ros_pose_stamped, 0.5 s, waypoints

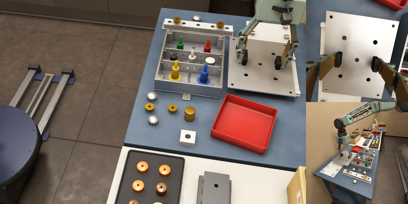R 1120 92 45, -1 0 -100, -100 0 1, 117. Camera 916 -806 782, -10 66 -74, 99 17 1
pose: {position: {x: 1.1202, y: 0.0922, z: 0.0451}, orientation: {x: 0.706, y: -0.708, z: -0.005, w: 0.005}}
gripper: {position: 0.1171}

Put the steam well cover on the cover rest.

pose: {position: {x: 1.1214, y: 0.0922, z: 0.0320}, orientation: {x: 0.706, y: -0.708, z: 0.000, w: -0.001}}
gripper: {position: 0.1354}
